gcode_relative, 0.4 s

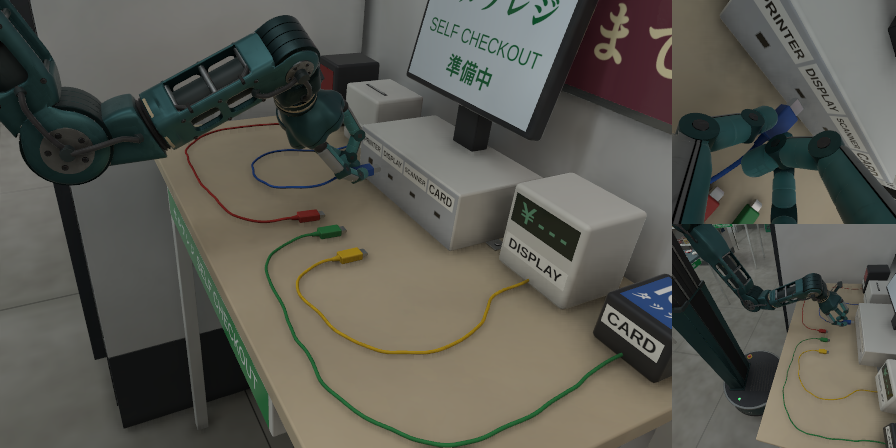R 607 -86 67, 67 -19 -71, 10 -93 34, 21, tips 0 -15 151, -21 -12 122, -14 8 151. Base. Camera 97 -677 426, 53 67 -51, 80 -60 5

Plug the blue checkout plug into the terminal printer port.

G91 G1 X8.8 Y45.9 Z-3.5 A0.9 B5.2 C4.8 S32.8
M100 (thumb) 0.0 1.4 0.0
M100 (index) 3.3 1.9 7.7
M100 (middle) 1.2 -1.1 -0.2
